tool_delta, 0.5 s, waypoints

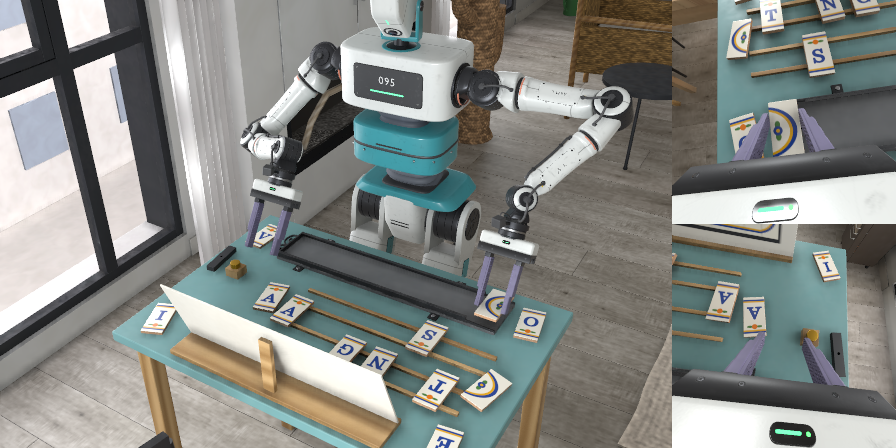R -232 1082 1653, -30 83 -48, -84 0 54, 70. L 325 1119 1431, -28 85 -44, -84 0 55, 54. Base. Camera 1168, -2 52 85, 100 4 0

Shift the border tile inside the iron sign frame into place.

R500500500 L496500507500500500491 B499500500
